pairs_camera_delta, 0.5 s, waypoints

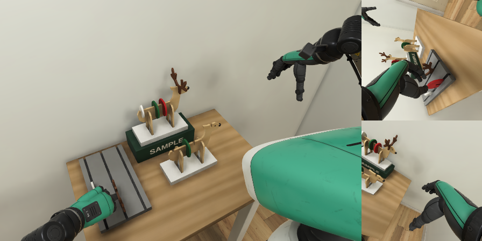R 307 -102 718, -2 73 68, -43 -62 65, 96, tips 15 -12 123, 21 106 124, 4 106 125, -13 107 122, -28 104 102. L -225 236 676, -31 16 94, -87 34 -35, 16, tips 15 -31 125, 24 -63 125, 6 -63 126, -10 -41 66, -21 -39 59. Base. Camera 730, 2 -73 -68

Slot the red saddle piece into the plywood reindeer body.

R: position x=+0 y=+0 z=+0 | L: position x=-2 y=+19 z=+17 rotation rx=-0.7 ry=+0.3 rz=+0.4 grip=-5 thumb thumb_x=+0 thumb_y=-5 thumb_z=-1 index index_x=+0 index_y=+3 index_z=+0 middle middle_x=+0 middle_y=+4 middle_z=-1 ring ring_x=+0 ring_y=+0 ring_z=+0 little little_x=+0 little_y=+0 little_z=+0
